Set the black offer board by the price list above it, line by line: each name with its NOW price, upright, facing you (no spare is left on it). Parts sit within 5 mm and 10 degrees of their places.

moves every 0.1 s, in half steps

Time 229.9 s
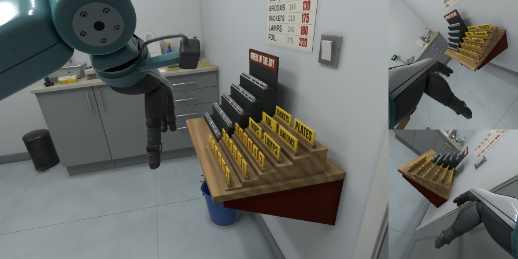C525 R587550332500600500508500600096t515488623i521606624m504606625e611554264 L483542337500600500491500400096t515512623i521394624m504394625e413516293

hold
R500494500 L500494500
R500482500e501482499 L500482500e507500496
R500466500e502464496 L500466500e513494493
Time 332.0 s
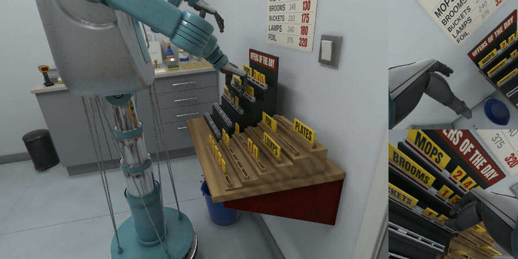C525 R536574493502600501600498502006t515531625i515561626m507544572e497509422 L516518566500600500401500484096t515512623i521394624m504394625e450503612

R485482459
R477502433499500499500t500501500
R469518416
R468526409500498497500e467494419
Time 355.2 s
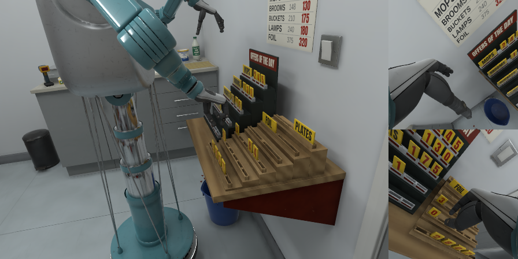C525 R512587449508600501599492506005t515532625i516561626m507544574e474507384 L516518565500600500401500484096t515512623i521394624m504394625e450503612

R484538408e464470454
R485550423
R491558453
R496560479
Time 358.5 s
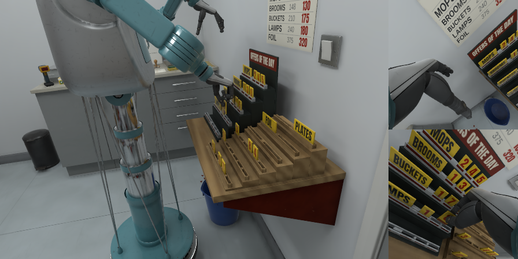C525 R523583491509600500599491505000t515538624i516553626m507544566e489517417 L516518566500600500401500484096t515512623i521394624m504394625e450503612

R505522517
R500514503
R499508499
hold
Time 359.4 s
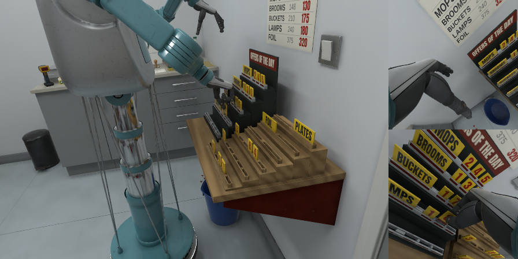C525 R524587492511599501599489507000t515538624i516553626m507544566e488519419 L516518566500600500401500484096t515512623i521394624m504394625e450503612

R499512499
R499514499
R499520501
R499522501
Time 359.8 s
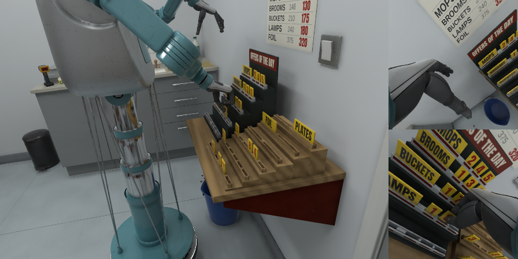C525 R524590491513599502599487508000t515538624i516553626m507544566e487521419 L516518566500600500401500484096t515512623i521394624m504394625e450503612

R500518500
R500510500501500499500e501498504
Re504496502
hold
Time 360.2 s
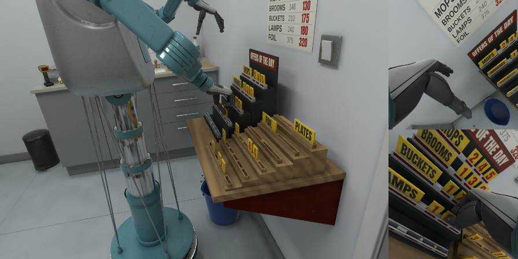C525 R524592492513599503599487508000t515538624i516553626m507544566e487521420 L516518565500600500401500484096t515512623i521394624m504394625e450502612

R500502500
hold
Rt500505499i501495498
Rt500501500i500498500
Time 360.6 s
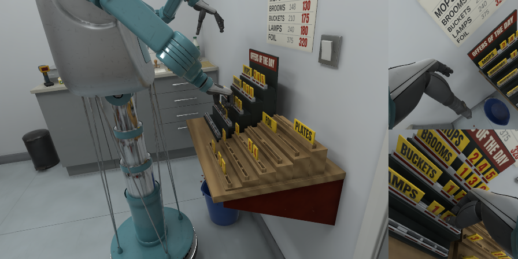C525 R524592491513599503599487508000t515538624i516553626m507544566e487521420 L516518566500600500401500484096t515512623i521394624m504394625e450502612

R500502500t500499500i500501500
Rt500499500i500501500
R500502500t500498500i500502500
Rt500498499i499505500
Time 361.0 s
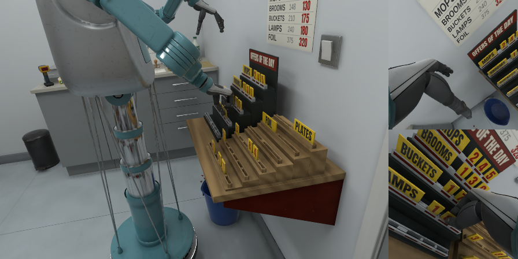C525 R524592491513599503599487508000t515535625i517552626m507544566e487521420 L516518566500600500401500484096t515512623i521394624m504394625e450502612

R500498500t501496499i499510499m500500501
R500494500t500495500i498513499m500500504
R500488500t500497501i499508499m500500506
R500478500t500500501i500503500m500500502
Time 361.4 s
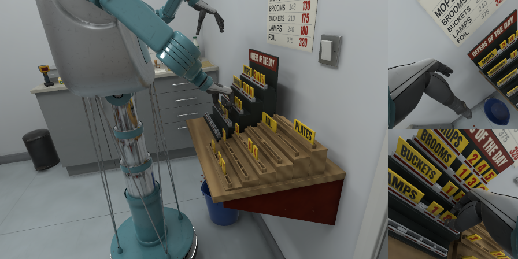C525 R524591491513599503599487508008t515531625i515563625m507544571e487521419 L516518566500600500401500484096t515512623i521394624m504394625e450502612

R500468497t500502500i500499500m500500502
R499466490i500498500m500500502
R498470477499500501500m500499503
R493482449m499500502
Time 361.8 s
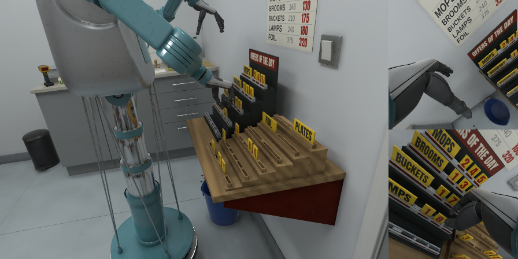C525 R523584488513599502599487508005t515533624i515561625m507543573e488518416 L516518566500600500401500484096t515512623i521394624m504394625e450502612

R486494422500502503500m499500502e489478430
R484506405498502504500e481474419
R484514399498502504500e474472420
R485528406498502504500
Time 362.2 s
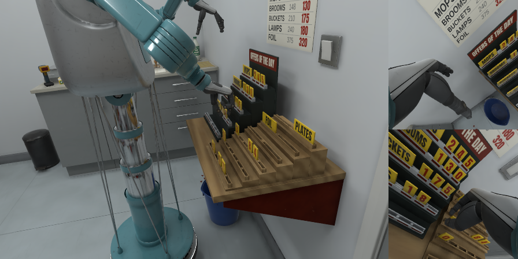C525 R520586468510599501599490507004t515533624i515561625m506543574e484513400 L516517565500600500401500484096t515512623i521394624m504394625e450502612

R486540422498502504500
R491552450
R496558476
R499548493
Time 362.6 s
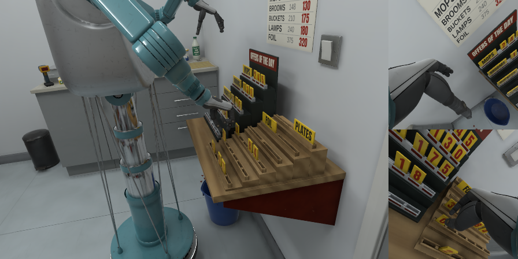C525 R518597459509600501599491506004t515533624i515561625m506543574e478514394 L516518566500600500401500484096t515512623i521394624m504394625e450502612

R500530500
R501514501
R500506500
hold
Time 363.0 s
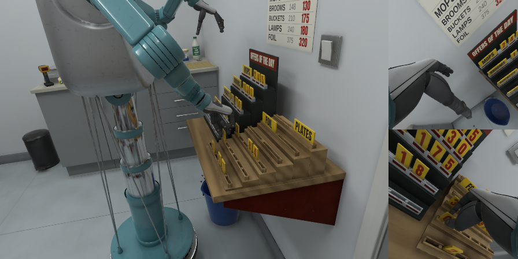C525 R518600459509600501599491506004t515533624i515561625m506543574e478516395 L516518566500600500401500484096t515512623i521394624m504394625e450502612

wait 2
R500502500t500505500i501495500
R500504500
Rt500505500i500495500e507498504
Rt500505500i500495500
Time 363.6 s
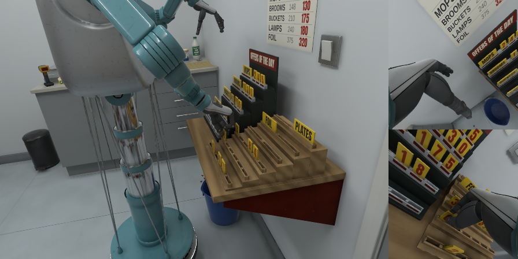C525 R518600459509600501599491506000t515538624i516556626m506543574e478516395 L516518565500600500401500484096t515512623i521394624m504394625e450502612

Rt500504500i501495500
R500498500t500501500i500497500
R500490500t501504498i501495498m500500499
R500478500t501506497i501494497m501500497
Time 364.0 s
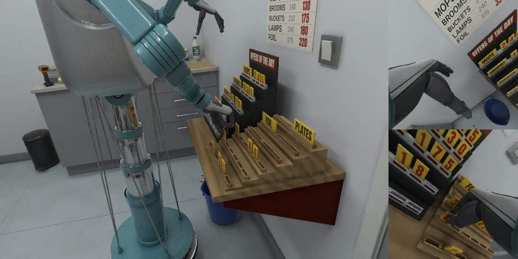C525 R518599459509600501599491506000t515539624i516554626m506543574e478515395 L516518565500600500401500484096t515512623i521394624m504394625e450502612

R501462501t500509498i501493498
R504450507t500508498i501493498m500500497
R511448531m500500497
R517450556t501507498m500500497
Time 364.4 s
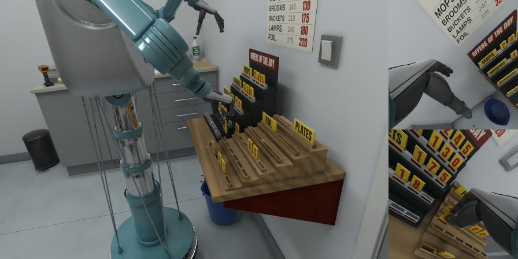C525 R520589463509600501599491506000t515540625i516554626m506544570e480512394 L516517565500600500401500484096t515512623i521394624m504394625e450502612

R524460574e538502552
R526472580499500501500m500500497
R524486571
R518496557
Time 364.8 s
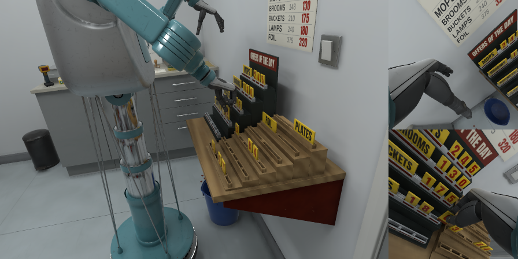C525 R525584478508600500599492506000t515539625i516554626m506544567e487514406 L516518566500600500401500484096t515512623i521394624m504394625e450502612

R511506531
R503514511
R500514500
hold
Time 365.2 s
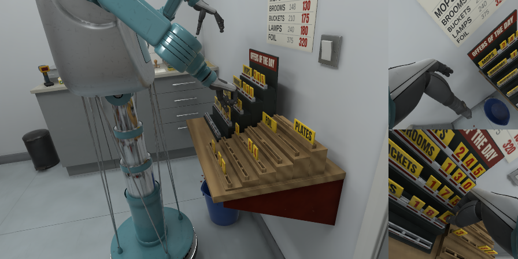C525 R525586481508600500599492506000t515539625i516554626m506544566e488516410 L516518565500600500401500484096t515512623i521394624m504394625e450502612

R500502500
hold
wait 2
R499504499503498497500
R496510498504498496500
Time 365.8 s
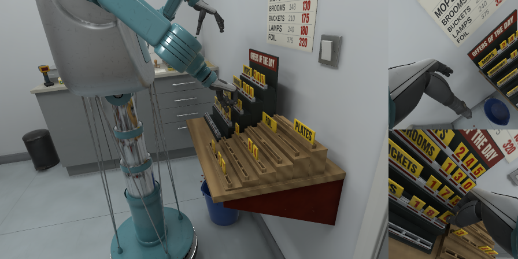C525 R525586481509600501599491506000t515539625i516554626m506544566e487516410 L516518566500600500401500484096t515512623i521394624m504394625e450502612

R497512500
R500514500501500499500
R500518500
R500522500
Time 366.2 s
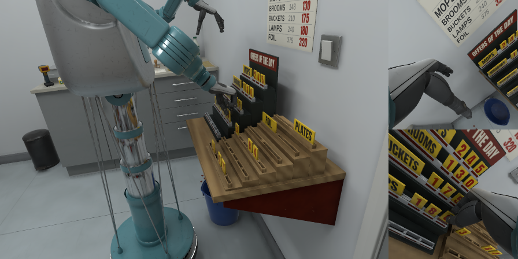C525 R525589481510599503599489507000t515539625i516554626m506544566e486518410 L516518566500600500401500484096t515512623i521394624m504394625e450502612

R500518500e501502507
R500512500
hold
hold
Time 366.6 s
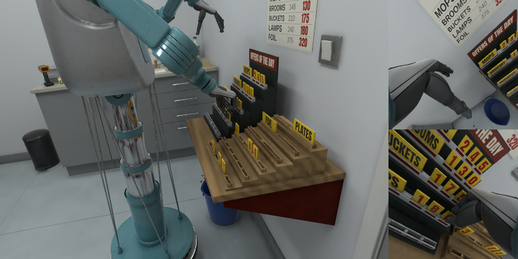C525 R525592481511599503599489507000t515540625i516554626m506544566e486518411 L516518566500600500401500484096t515512623i521394624m504394625e450502612

hold
hold
R500502500t501504499i501496499
R500504500t500499500i500499500
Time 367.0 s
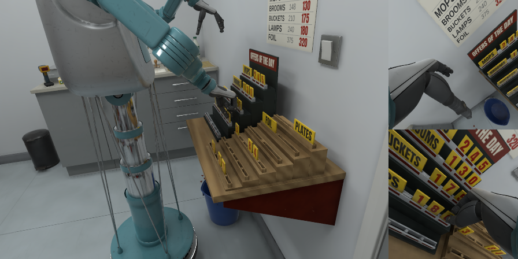C525 R525592481511599503599489507000t515539625i516555626m506544566e486518411 L516518566500600500401500484096t515512623i521394624m504394625e450502612

Ri500501500
Rt500498500i500501500
R500498500t500498500i500502500
Rt500497500i499503500
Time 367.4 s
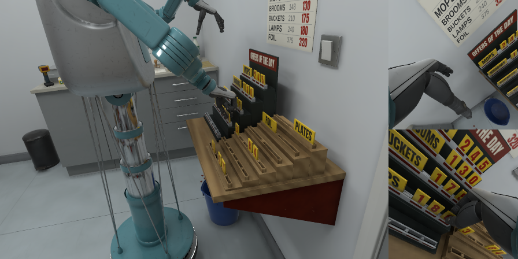C525 R525592481510599503599489507000t515537625i516556626m506544566e486518411 L516518566500600500401500484096t515512623i521394624m504394625e450502612

R500494500t500495500i499506500m500500502
R500488500i499505499
R500476500m500500502
R501462499m500500502
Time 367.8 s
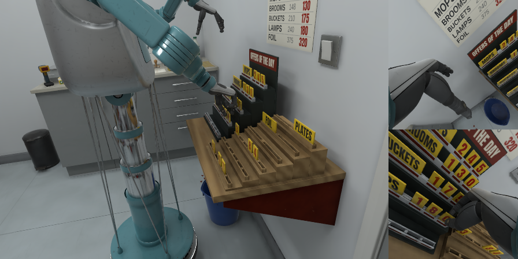C525 R525589481510599503599489507005t515532625i515561625m507544569e486517410 L516518566500600500401500484096t515512623i521394624m504394625e450502612

R506440494m500500502
R516422488m500500502e520462475
R536422471499500501500m500500502e522450465
R558434453m500500502e516448459
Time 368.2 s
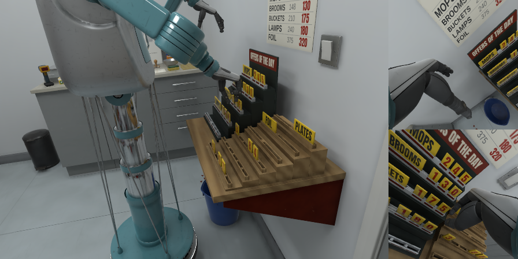C525 R530573477510599502599490507005t515532625i515562625m507543571e490510405 L516518566500600500401500484096t515512623i521394624m504394625e450503612

R574456441499500501500m500500502e507452458
R581474434499500501500m500500502e502458462
R584494431m500500502e499468470
R582514433499500501500e499480482
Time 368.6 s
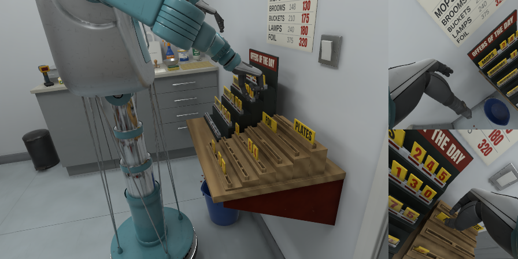C525 R547569463509600501599491507005t515532625i515562625m507543574e490501397 L516518565500600500401500484096t515512623i521394624m504394625e450502612

R575536439e502494496
R562554449
R536566468500500500500
R514568486
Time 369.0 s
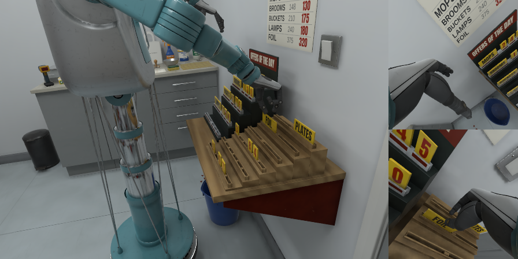C525 R558581454508600501599492507005t515532625i515562625m507543574e491502398 L516518565500600500401500484096t515512623i521394624m504394625e450503612

R503554497
R500536500
R499518501
hold
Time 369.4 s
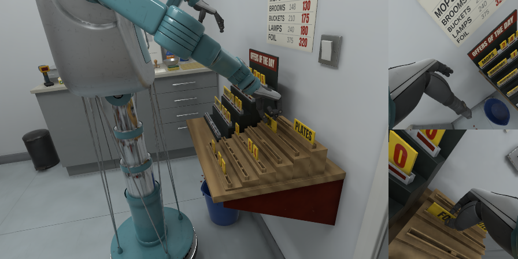C525 R558588454508600501599492507005t515532625i515562625m507543574e490507401 L516518566500600500401500484096t515512623i521394624m504394625e450503612

R500500500
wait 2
R500502500t500506499i500496500
R500504500
R500504500t500506500i500495500
Rt500504500i500495500
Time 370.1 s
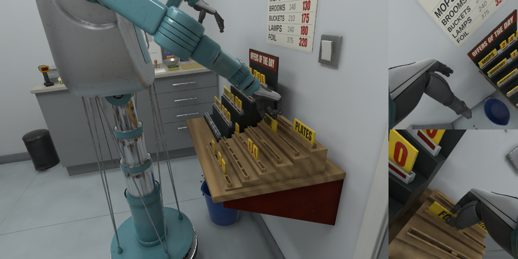C525 R558588454509600501599491507000t515538624i516558625m507543574e490507401 L516518566500600500401500484096t515512623i521394624m504394625e450503612

Rt500503500i500495500
R500498500t500503500i501495500
R500486500t501503499i501496499
R500472500t501506498i501494497m500500497
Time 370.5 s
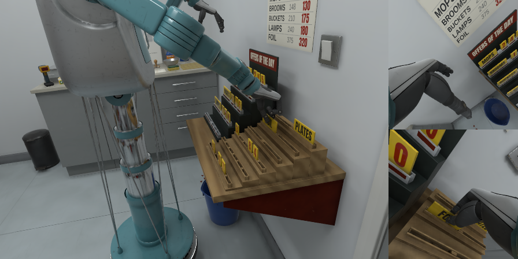C525 R558587454509600501599491507000t515539625i516555626m507543574e490507401 L516518566500600500401500484096t515512623i521394624m504394625e450503612

R496452501
R486436503t501509498i501493498m500500497e502466473
R469424513m500500497e502462470
R451420530t500507498m500500497e501468477
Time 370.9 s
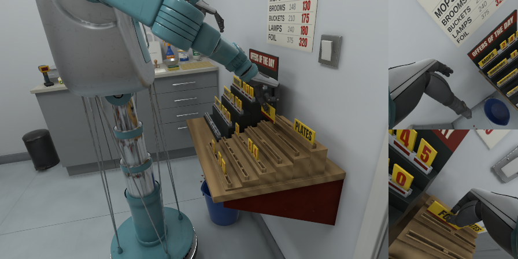C525 R555575455509600501599491507000t515540625i516555626m507544570e490500395 L516518565500600500401500484096t515512623i521394624m504394625e450502612

R438434551e503486494
R431452566m500500497e511500514
R429474579
R432490585
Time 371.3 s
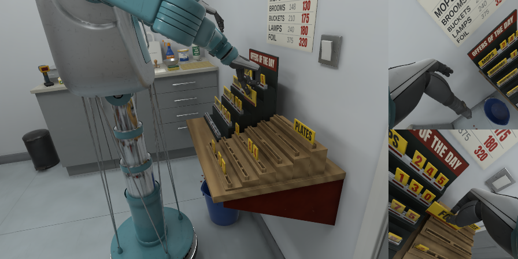C525 R541564468509600501599491507000t515540625i516555626m507544567e491500397 L516518566500600500401500484096t515512623i521394624m504394625e450503612

R431504588
R433514589e515538574
R434522590e511540581
R439530589e504542585
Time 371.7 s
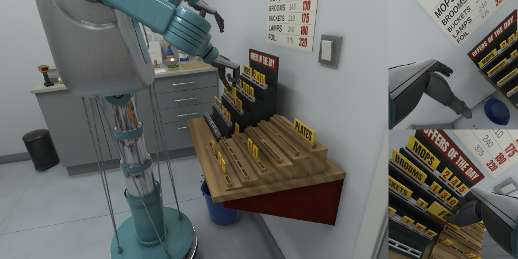C525 R527566486509600501599491507000t515540625i516555626m507544566e494508412 L516517565500600500401500484096t515512623i521394624m504394625e450503612

R440536588e495544588
R443540588e489542590
R447546586e481542590
R450554584e472538590
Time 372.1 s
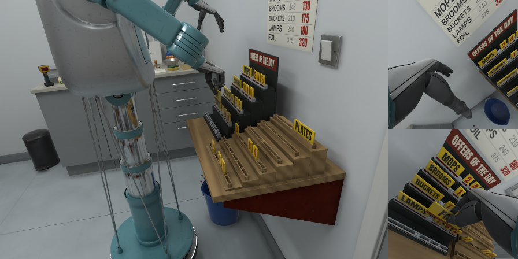C525 R515575505509600500599491507000t515540625i516555626m507544566e492517431 L516518565500600500401500484096t515512623i521394624m504394625e450503612

R454560582e467536587
R460564577500500500500e463532583
R473568559e463526568
R486564541
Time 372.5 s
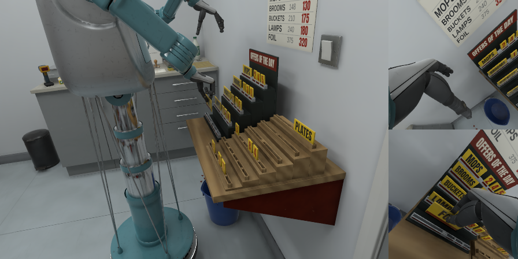C525 R507588521508600500599492506000t515540625i516555626m507544566e484524448 L516518566500600500401500484096t515512623i521394624m504394625e450503612

R497550523
R501532507
R501516499
R501506499
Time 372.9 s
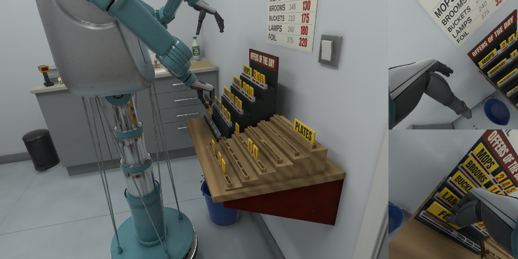C525 R506596524509600500599491506000t515540625i516555626m507544566e481526452 L516518565500600500401500484096t515512623i521394624m504394625e450503612

hold
Rt502507498m500501499
hold
R500500500
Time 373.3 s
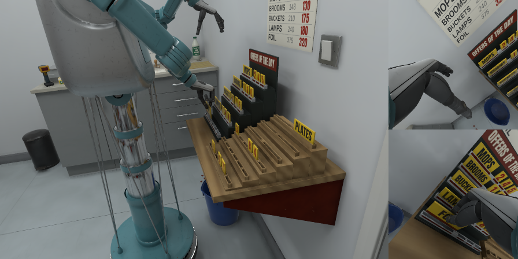C525 R506596524509600500599491507000t515540625i516554626m507544565e481526452 L516518566500600500401500484096t515512623i521394624m504394625e450503612

R500502500
R497508500504500499500
R494516500
R496518498503500497500
